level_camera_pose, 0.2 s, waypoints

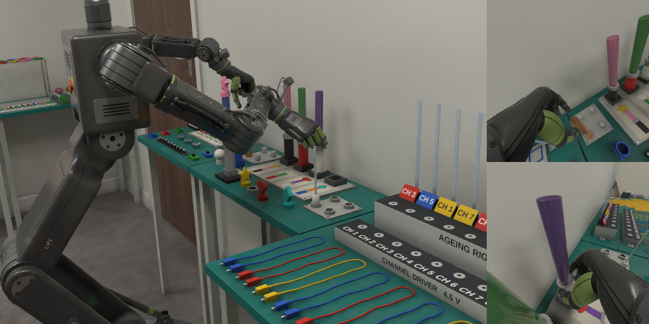R 198 490 1663, 47 80 38, 63 0 -78, 18, tips 15 23 124, 15 70 125, 7 43 70, -9 40 63, -21 39 57. L -14 409 1922, 8 98 -19, -91 0 -42, 21, tips 15 -21 125, 16 -71 126, 6 -43 75, -10 -40 66, -21 -39 60. Base. Camera 1352, -2 31 95, 100 6 0
R550622666547580538563500422018t500500500i500500500m500500500r500500500l500500500 L497602730508598481409500458021t500500500i500500500m500500500r500500500l500500500 B500500500

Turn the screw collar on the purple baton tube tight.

R550622665535580548581500441022t500497500i500503500m500500501r500500501l500500501 L497602730509598481409500458021
